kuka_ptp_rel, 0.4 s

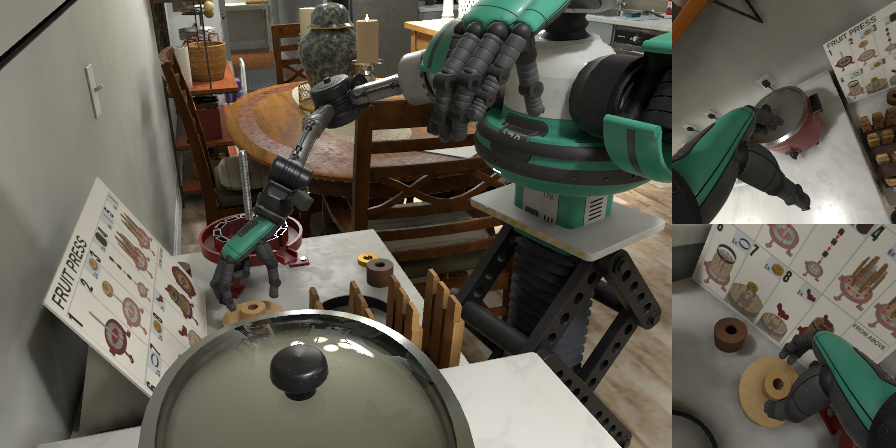R joints 63 58 -78 109 41 -56 70, 518 -175 66, 1 18 -98, 100 -7 0, 62, tips 15 8 124, 23 85 126, 6 85 125, -10 40 67, -21 39 60. L joints 124 69 -77 116 92 -98 47, 407 252 454, 0 0 -100, -100 0 0, 96, tips 15 12 123, 21 -106 124, 4 -106 125, -13 -107 122, -28 -104 102. Torso joints 312. Base. Camera 790 652 591, -43 -80 -42, -87 49 -3

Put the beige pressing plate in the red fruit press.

R: PTP_REL {A1 -2.07, A2 -0.78, A3 -0.72, A4 -1.80, A5 -2.49, A6 1.65, A7 0.48}
R: GRIP(48.5)
R: SET_thumb({thumb_x -0.1, thumb_y 8.8, thumb_z 0.0})
R: SET_index({index_x 0.0, index_y -7.7, index_z 0.0})
R: SET_middle({middle_x -0.5, middle_y -8.8, middle_z 0.0})
L: PTP_REL {A1 -0.01, A2 0.06, A3 0.00, A4 0.01, A5 0.01, A6 0.01, A7 -0.04}
